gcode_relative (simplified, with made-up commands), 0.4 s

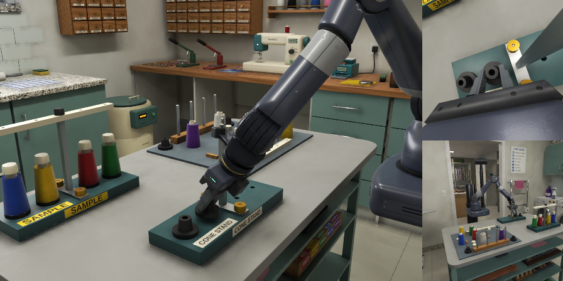R 443 411 876, 56 -2 -83, -4 -100 0, 31. Base. Camera -34 1047 1274, 56 -77 -31, -81 -59 -1

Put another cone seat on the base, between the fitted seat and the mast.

G91 G1 X-0.2 Y0.6 Z-12.7 A0.0 B0.0 C0.0 S0.0
